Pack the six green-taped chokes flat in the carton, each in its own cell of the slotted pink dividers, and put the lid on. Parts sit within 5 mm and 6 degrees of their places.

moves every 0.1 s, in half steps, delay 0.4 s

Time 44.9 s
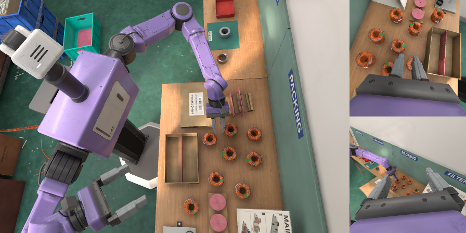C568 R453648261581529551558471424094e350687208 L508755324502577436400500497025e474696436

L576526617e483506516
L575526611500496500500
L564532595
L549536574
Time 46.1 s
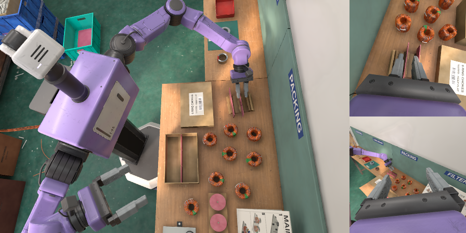C568 R453648261581529551558471424094e350687208 L539768370504576436400500493025e467698444

L504530446
L506542436502500500500
L506554446
L504556467
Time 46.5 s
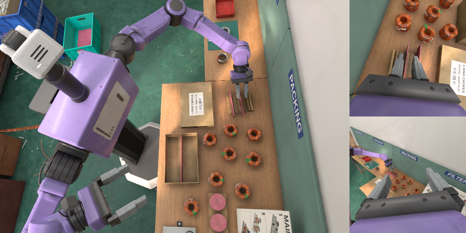C568 R453648261581529551558471424094e350687208 L539769369505576436400500493025e468698444

L502550487
L500538498
L500522502
hold
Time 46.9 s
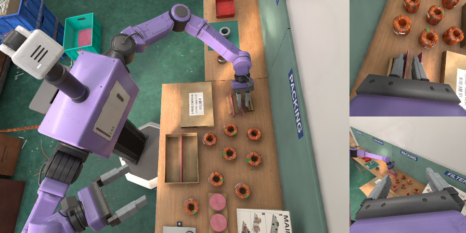C568 R453648261581529551558471424094e350687208 L540776360504577436400500493025e472701438

hold
hold
L500498500500500500475
hold
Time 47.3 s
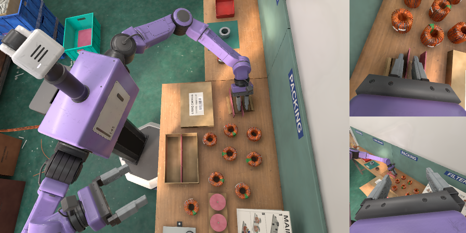C568 R453648261581529551558471424094e350687208 L540782359504577436400500493025e473704435

hold
L500500500
hold
hold
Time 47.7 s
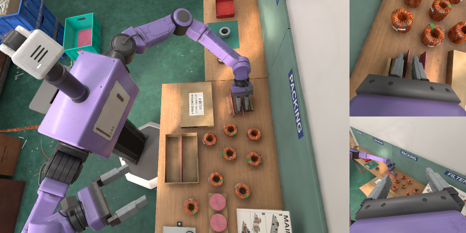C568 R453648261581529551558471424094e350687208 L540782359505577436400500493012e473704435

L500486500
L500466500
L500432500
L497406496
L491404485500498500500
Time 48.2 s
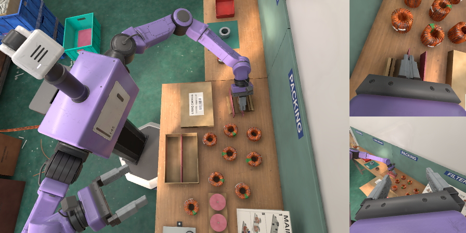C568 R453648261581529551558471424094e350687208 L540782359505577436400500493002e473704435

L482418473500494502500
L476444460500482502500
L472462453500470502500
L464474440500460502500
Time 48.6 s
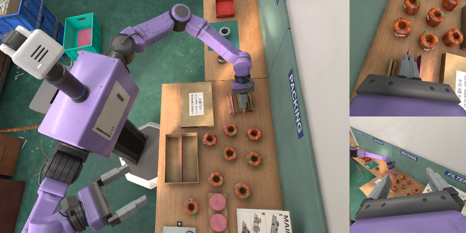C568 R453648261581529551558471424094e350687208 L540771359505577436400500493002e472701438

L457480427500454502500e497492505
L449480416500450502500e505496495
L445482411500448502500e515502483
L444484413500448502500e523504473
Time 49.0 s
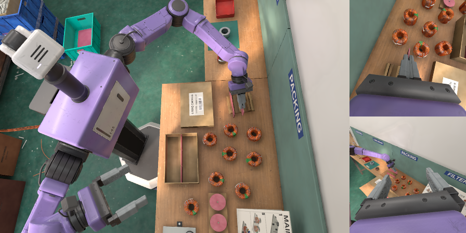C568 R453648261581529551558471424094e350687208 L537762354509577437401500485002e471696441

L443486418500448500500e529512462
L440488424500448500500
L435490429500448500500
L430492436500448500500
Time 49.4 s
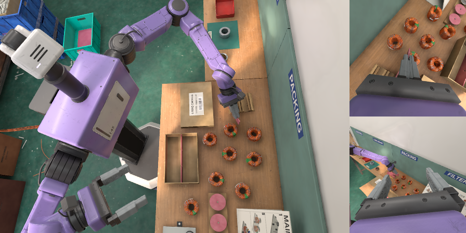C568 R453648261581529551558471424094e350687208 L528759339526578444410499456002e471695440

L423498442500448500500
L418500449500448500500
L414504456500448502500
L407508464502448502500
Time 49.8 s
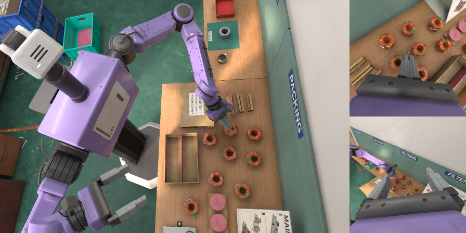C568 R453648261581529551558471424094e350687208 L518757327541579454426499433002e476697434

L404512468502448502500
L400514471502448502500
L401514475502448502500e519512370
L410514479502450502500
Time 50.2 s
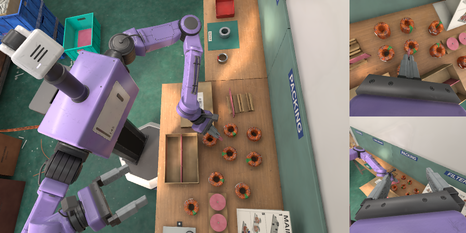C568 R453648261581529551558471424094e350687208 L506757319551579466446499416002e483700421

L425514484502452502500
L445512489502460502500
L460512492500470502500
L462520491
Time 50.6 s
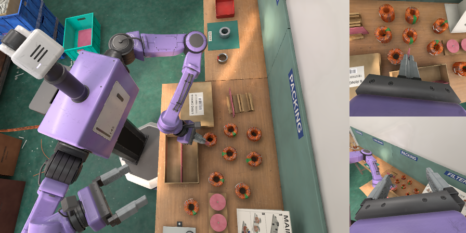C568 R453648261581529551558471424094e350687208 L488760314558580485475499403002e488702402

L462528491500492502500
L470532492
L483528495
L491518498
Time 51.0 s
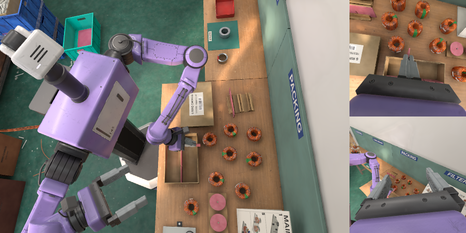C568 R453648261581529551558471424094e350687208 L480762312560580497496500400002e488703385

hold
L500502500
hold
hold
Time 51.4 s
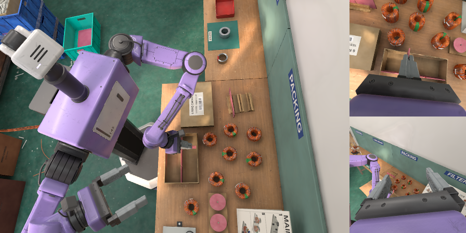C568 R453648261581529551558471424094e350687208 L475767310559581500499500400002e486705380

L500502502
L500506502500498498500
L499514504
L500522502
L504520501
L508514500
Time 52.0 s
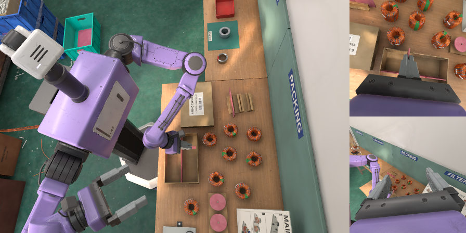C568 R453648261581529551558471424094e350687208 L474767310559581499499500400002e486706380

L506508501501502494500
L500508500500502488500
L498512500
L496518501500500492500
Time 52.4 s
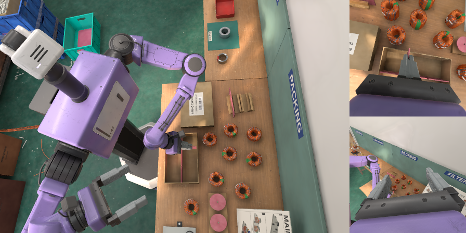C568 R453648261581529551558471424094e350687208 L475770310560580500500500400002e486708380

L498526500
L498530500
L498526500
L498520500
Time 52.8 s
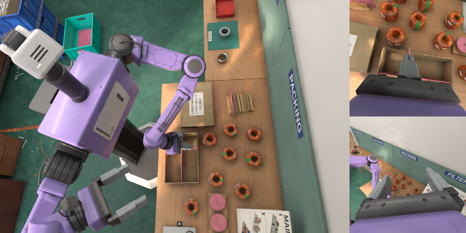C568 R453648261581529551558471424094e350687208 L475772310564577499499500400002e485708378

hold
hold
hold
hold
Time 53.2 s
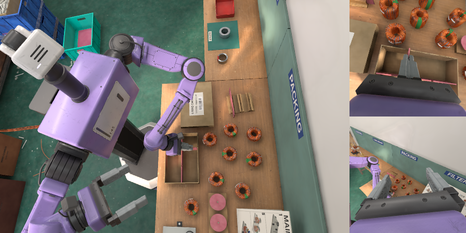C568 R453648261581529551558471424094e350687208 L475776311565576500499500400002e484710377

L500512500
L500522500
L500528500
L500526500
hold
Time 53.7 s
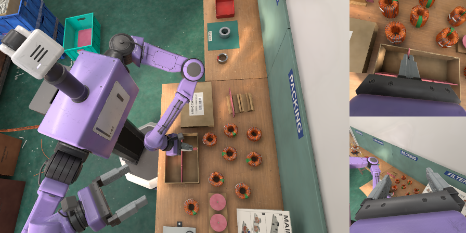C568 R453648261581529551558471424094e350687208 L475778311565576500499500400002e484711377

hold
hold
hold
L500502502500500500516
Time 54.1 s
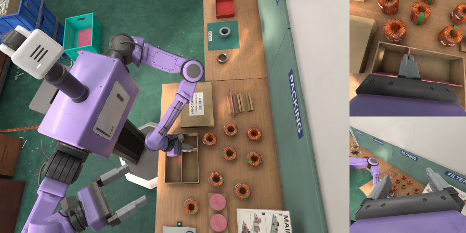C568 R453648261581529551558471424094e350687208 L475781311565576500499500400002e483713377

hold
hold
L500500500
L500492500
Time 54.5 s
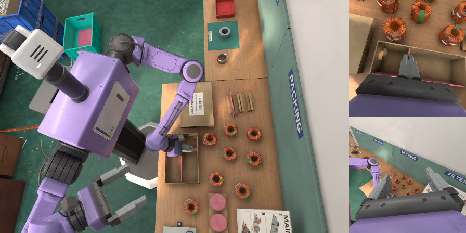C568 R453648261581529551558471424094e350687208 L475782310564577500499500400002e483714378

L500476500
L500450500
L504420501
L513408504
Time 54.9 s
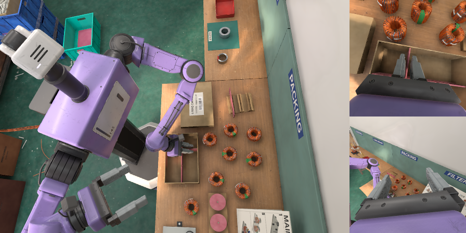C568 R453648261581529551558471424094e350687208 L475782311564577500499500400018e483714378

L528414507500504500500
L543436512500512500500
L554458514500526500500
L567472517500536500507
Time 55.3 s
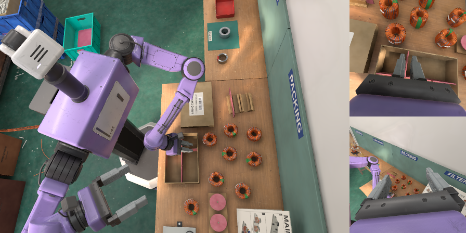C568 R453648261581529551558471424094e350687208 L475774311564577499499500400018e485710378

L582480520500544500500
L595482524500546500500
L603484526500548500500
L604486528500550500500e473496632
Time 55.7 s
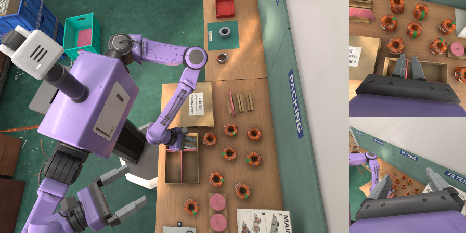C568 R453648261581529551558471424094e350687208 L481764312564577496493500400018e488702384

L602486531500550498500
L595488536498550498500
L588490544498550498500
L578494554498550500500
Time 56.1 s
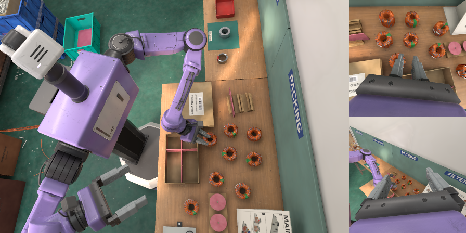C568 R453648261581529551558471424094e350687208 L495761315560577480469500405025e488701404

L567496562498552500500
L557500572498550500500
L547502580498550500500
L536506591498550500500
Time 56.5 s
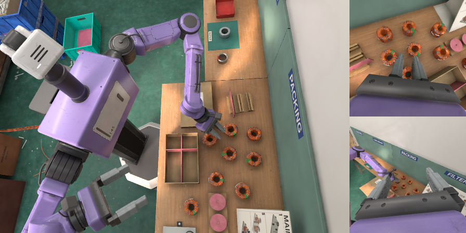C568 R453648261581529551558471424094e350687208 L512759322551577462440500420025e482699423

L527508596500550498500
L521510604500550498500
L519512606500550500500
L516512603498550500500
